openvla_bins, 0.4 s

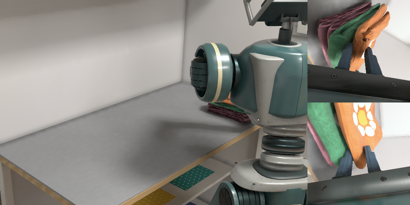R 484 -43 1928, -73 25 64, -34 -94 -3, 26. L 403 -10 1843, -37 12 92, -35 -94 -1, 26. Base. Camera 1545, 4 -93 -37

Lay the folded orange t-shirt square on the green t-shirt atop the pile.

127 123 127 128 128 128 78 127 123 126 128 128 128 78 128 128 128
